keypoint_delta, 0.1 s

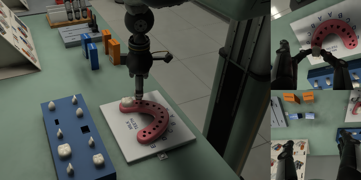R -212 328 876, 0 100 0, 44 0 -90, 126, tips 0 -75 145, 23 74 147, 0 74 147, -23 74 147. L 13 514 659, 1 100 1, 0 1 -100, 19, tips 0 20 144, 23 -84 143, 0 -17 146, -23 -88 141. Base. Camera 599, 0 61 79, 100 0 0

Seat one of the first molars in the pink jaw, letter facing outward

R500500500500500500500500500i500500500 L500501499499500516499500486t500491497i500494496m500513495r500499499 B500500500
